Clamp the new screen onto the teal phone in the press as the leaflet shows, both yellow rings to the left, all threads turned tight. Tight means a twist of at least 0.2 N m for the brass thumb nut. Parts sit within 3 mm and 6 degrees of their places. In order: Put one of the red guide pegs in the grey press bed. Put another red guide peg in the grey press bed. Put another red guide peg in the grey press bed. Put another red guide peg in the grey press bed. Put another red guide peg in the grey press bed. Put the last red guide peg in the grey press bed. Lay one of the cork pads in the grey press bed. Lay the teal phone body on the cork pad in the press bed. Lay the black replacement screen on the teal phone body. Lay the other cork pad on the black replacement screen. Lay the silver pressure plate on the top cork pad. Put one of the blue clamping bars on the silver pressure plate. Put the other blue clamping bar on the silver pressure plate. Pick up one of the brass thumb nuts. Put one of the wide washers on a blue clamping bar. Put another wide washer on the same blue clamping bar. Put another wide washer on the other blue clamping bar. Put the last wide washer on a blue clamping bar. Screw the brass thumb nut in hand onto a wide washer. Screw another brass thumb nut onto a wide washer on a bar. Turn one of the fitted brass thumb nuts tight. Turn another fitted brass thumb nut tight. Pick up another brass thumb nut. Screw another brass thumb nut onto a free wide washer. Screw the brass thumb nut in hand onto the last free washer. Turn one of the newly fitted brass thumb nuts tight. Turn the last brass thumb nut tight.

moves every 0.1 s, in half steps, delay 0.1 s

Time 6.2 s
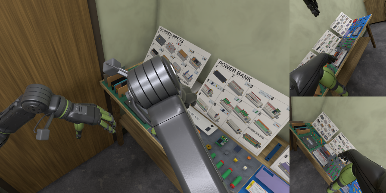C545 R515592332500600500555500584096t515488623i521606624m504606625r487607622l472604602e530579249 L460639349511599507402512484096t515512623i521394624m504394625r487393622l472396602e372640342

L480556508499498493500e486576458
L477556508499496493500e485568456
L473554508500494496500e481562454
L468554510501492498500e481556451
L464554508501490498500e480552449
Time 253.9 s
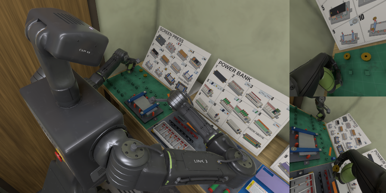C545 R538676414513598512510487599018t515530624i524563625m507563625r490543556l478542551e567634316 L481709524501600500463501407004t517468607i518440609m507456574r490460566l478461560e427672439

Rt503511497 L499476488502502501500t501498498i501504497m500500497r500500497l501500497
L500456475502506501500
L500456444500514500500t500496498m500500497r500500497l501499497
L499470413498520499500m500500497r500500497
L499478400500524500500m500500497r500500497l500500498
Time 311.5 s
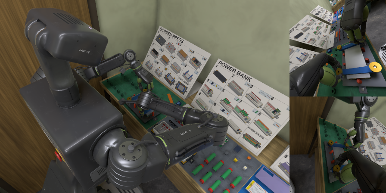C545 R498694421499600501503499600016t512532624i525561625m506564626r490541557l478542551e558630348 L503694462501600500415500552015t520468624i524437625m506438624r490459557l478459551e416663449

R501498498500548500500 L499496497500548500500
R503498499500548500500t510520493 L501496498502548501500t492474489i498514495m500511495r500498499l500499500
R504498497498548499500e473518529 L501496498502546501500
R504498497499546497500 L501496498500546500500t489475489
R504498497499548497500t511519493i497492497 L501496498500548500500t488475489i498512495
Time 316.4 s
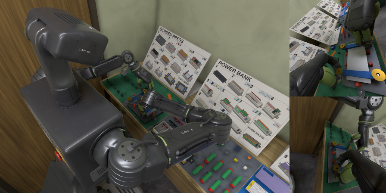C545 R498694421499600500486500599017t511531624i524561625m506564625r490540561l479540555e559627347 L503694462501600501407500537016t518468623i524436625m505438624r490460562l479460555e412664448

R503498499501548498500m499486494l500500498 L501496494500546500500t499471487i498517494m501513494r500500497l500500498
R505498498500548500500t507526490i498489496r500501497l500501498 L501496494500548500500t497470487l500500498
R506496497500548500500e480520521 L499496493499548502500r500499497l500499498
R506496497501548498500t509525490i498492497m499486494l500501499 L498496492499548502500t492471487i497518494
R506498497499548497500i498492497r499501499l500501499 L496496491499548502500t490472487m500509496l500499499
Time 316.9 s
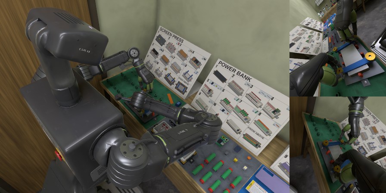C545 R498694422498600501529500596015t511531623i524559625m506565625r490541557l479541552e554634351 L504694463501600501431500572013t525466623i525435625m505442623r490460558l479460552e421660451

R506498497499548497500 L494496490499548502500t487473487m500507496r499499499l500499499
R506498497499548497500t513524491r499501499e472516528 L494496490500550500500t486474488i497517494m500506497
R506498497499548497500r500501499 L496496491502550501500t484476489r500498499
R507498495499546497500t515523492 L496496491501546503500t483477490i497517494
R507498495498530499500 L500496496502528501500t484478490i498513496m501511495
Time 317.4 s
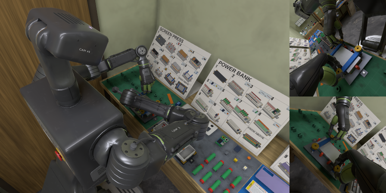C545 R497694422499600502566499575015t509532623i525559625m506565625r490542556l478542551e547640358 L503694462501600500468500595012t523465623i524438624m504438625r490458556l478458551e432655453

Rt514524492i497490497m499483493r500501500 Li498510497m502514494
Rt503519493m499482493 Lt484479490m502512495
Rt495510496i498492497m499482492
R508498489t492506498m500487495 L502496496500502500500
Rt491503499i499495498m500488496 Li498509496m500515493
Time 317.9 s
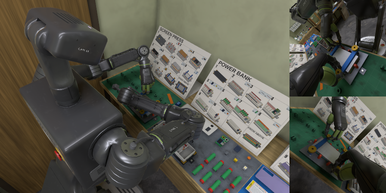C545 R497694423499600502572500569002t525542621i523555624m505564625r490543556l478542551e544642360 L502694461500600500476500597012t522465623i524440624m506436625r490457556l478458551e435654453

Rt490502500i499497499m500489496 Lt486480491i499507497
Rt490500500i499499500m500490496
Rt492500500i499500500m500493497 Lt494486495i499505499m500513495
R508500489498502499500t498501500i500499500m500498499 Lt496495498i499501499m500504498
Rt500500499i500500499m500501500 L510496498504500497500t500501500i500499500m500499500
R508500489498500499500t500497500i500503500m500503500 Lt499503500i500497500m500497500
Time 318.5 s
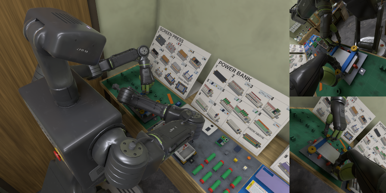C545 R497694423499600502573500569005t525540622i524556625m506565626r490543556l478542551e544642360 L502694461500600500477500597013t522465623i523440624m506435625r490457556l478458551e435654453

R508496489t499495500i500505500m500504500 L507492499t498504500i500496500m500495500
R509480491t494478502i502519500m500515499r500498503l500499504 L505472498500500500500t494519501i501482501m500485500r500500503l500501504
R509460491t489472502i499523499m500515499l500499503e505474507 L504450502499496502500t491521501i500479501m500488500r500501504l500501503e496472516
R509446487498494499500t487474500m500509499r500498507l501498506 L498450517500476500500i500485501r500502507l501502506e480472521
R517442480498490499500t494490500i498506500m500501499r500500504l500500503 L490462536500454500500t497505500i500497500r500501504l500501503
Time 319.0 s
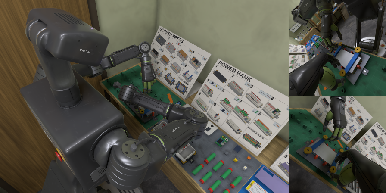C545 R500688421499600501573500569047t519517624i525578625m506581625r490541559l478540554e545640360 L504687462501600501474500597049t516485624i524420625m506421626r490458559l478459554e436651455

R535448464498482499500t499501500m500498500r500500503l500500503 L489480546500442500500t500499500r499499503l500500503
R550454452500476500500i500497501r500500502l500500502 L493494551500436500500i500503500r500500502l500500502
R558460447500476500500r500500502 L495498552500434500500r500500502
R553464451500478500500r500500502 L493500551502436501500
R539472462500482500500r500500502l501500501e538470437 L493500548503438499500r500501501l501500501e468514497
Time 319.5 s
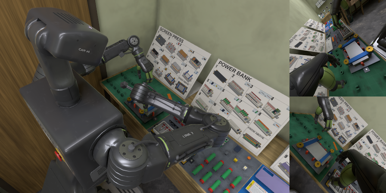C545 R511676410500600501559499581051t515514624i524580625m506579625r490541564l478540558e558630347 L502684476500600500426500567051t515486624i524421625m506420625r490459564l478461558e424650457

R526480473500488500500 L492500545501442498500r500501501
R512490486r500499501 L494498537500452500500r500501501
Rl500499501 L497498528500466500500
R501498498 L498498512501482498500r500500501
L499498502
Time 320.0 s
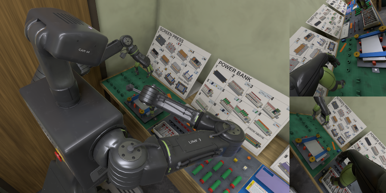C545 R516672406500600501552499585050t516514624i524580625m506579625r490540566l479539560e564626336 L500685487501600500404501529050t515486624i524421625m506420625r490460566l479461559e417652457

R500498496500500500500 L500498496502500501500
hold
hold
hold
hold
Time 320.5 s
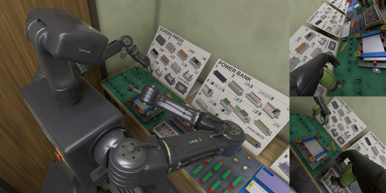C545 R516672406500600501552499585050t516514624i524580625m506579625r490540566l479539560e564626336 L500685487501600501404500528050t515486624i524421625m506420625r490460566l479461559e416653456

hold
hold
hold
hold
hold
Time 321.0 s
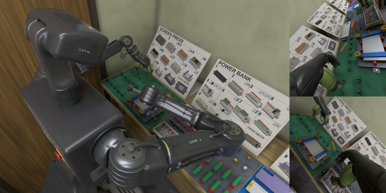C545 R516672406500600501552499585050t516514624i524580625m506579625r490540566l479539560e564626336 L500685487501600501404500528050t515486624i524421625m506420625r490460566l479461559e416653456

done
